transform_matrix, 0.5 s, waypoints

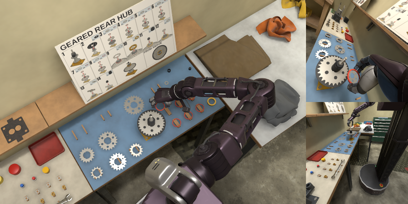R 401 -268 975, 7 6 -100, 71 70 10, 37, tips 13 14 104, 20 64 105, 5 63 105, -8 34 51, -18 33 47. Base. Camera 14 114 2256, 30 -26 -92, -67 -74 -1
matrix: -0.702 0.709 0.071 0.401 0.712 0.699 0.064 -0.268 -0.004 0.096 -0.995 0.975; gripper: 0.037; thumb: 0.013 0.014 0.104; index: 0.020 0.064 0.105; middle: 0.005 0.063 0.105; ring: -0.008 0.034 0.051; little: -0.018 0.033 0.047
base: 0.000 0.000 0.000

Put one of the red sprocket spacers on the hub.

matrix: -0.736 0.671 0.091 0.390 0.677 0.728 0.109 -0.210 0.007 0.141 -0.990 0.973; gripper: 0.022; thumb: 0.013 0.018 0.104; index: 0.020 0.062 0.105; middle: 0.005 0.060 0.104; ring: -0.008 0.035 0.051
